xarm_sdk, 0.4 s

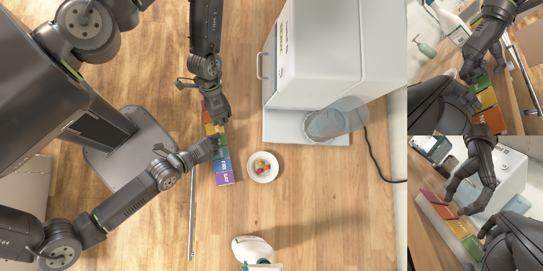R 328 283 28, 8 46 -88, 15 87 47, 26, tips 13 13 91, 13 66 91, 5 37 62, -8 33 55, -18 33 50. L 272 342 53, -1 -1 -100, -95 30 1, 21, tips 13 -22 104, 18 -57 106, 3 -56 105, -10 -57 102, -23 -59 92. Camera 395 183 906, -11 11 -99, 67 74 1
right.set_servo_cartesian([327.8, 283.3, 28.2, 152.2, -0.1, 170.1])
right.set_gripper_position(271)
right.move_thumb(13.2, 12.9, 90.6)
right.move_index(13.2, 65.5, 91.3)
right.move_middle(5.3, 36.7, 62.0)
right.move_ring(-8.5, 33.4, 55.1)
right.move_little(-18.1, 32.8, 50.3)
left.set_servo_cartesian([271.9, 342.1, 53.3, 179.6, -0.8, -107.3])
left.set_gripper_position(225)
left.move_thumb(12.6, -22.5, 104.4)
left.move_index(17.6, -56.6, 105.6)
left.move_middle(3.5, -56.2, 105.3)
left.move_ring(-10.4, -57.0, 102.2)
left.move_little(-23.1, -59.2, 91.8)

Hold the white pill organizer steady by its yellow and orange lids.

right.set_servo_cartesian([329.4, 291.4, 22.5, 152.2, 0.0, 170.1])
right.set_gripper_position(274)
right.move_thumb(13.0, 12.6, 90.7)
right.move_index(13.0, 65.4, 91.3)
right.move_middle(5.2, 36.7, 61.9)
right.move_ring(-8.5, 33.5, 55.6)
right.move_little(-17.7, 32.6, 50.8)
left.set_servo_cartesian([271.7, 341.4, 43.8, 179.6, -0.7, -107.3])
left.set_gripper_position(224)
left.move_thumb(12.7, -22.2, 104.5)
left.move_index(17.6, -56.6, 105.8)
left.move_middle(3.5, -56.4, 105.4)
left.move_ring(-10.4, -57.7, 102.3)
left.move_little(-23.0, -59.1, 91.8)
